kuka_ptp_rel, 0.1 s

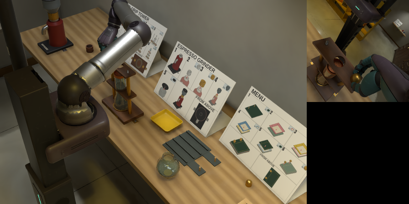R joints -14 78 73 59 -43 105 -129, 414 358 288, 1 0 -100, -94 -35 -1, 19, tips 14 27 124, 24 61 125, 7 60 125, -10 40 63, -21 40 56. Torso joints 824. Base. Camera -359 -1049 1377, 44 61 -65, 81 -59 0

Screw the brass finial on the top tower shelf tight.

PTP_REL {A1 3.53, A2 -0.96, A3 -0.05, A4 3.91, A5 2.36, A6 -7.05, A7 8.24}
GRIP(4.1)
